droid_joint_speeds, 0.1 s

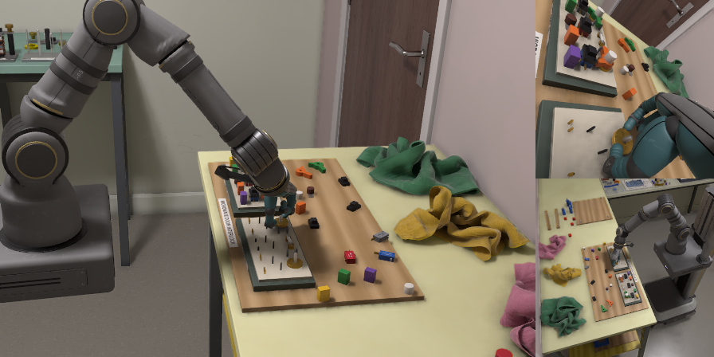R joints -6 26 -23 115 73 41 -112, 490 -10 33, 1 0 -100, 75 66 1, 13, tips 15 21 91, 15 56 92, 5 37 53. Torso joints 508. Base. Camera 169 -1134 676, 23 88 -43, 97 -23 4

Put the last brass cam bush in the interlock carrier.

[0.03, 0.04, 0.02, 0.01, 0.05, 0.00, -0.08, 1.00, 0.000, 0.000, 0.000, 0.000, 0.000, 0.000, 0.000, 0.000, 0.000, 0.000, 0.000, 0.000, 0.00]
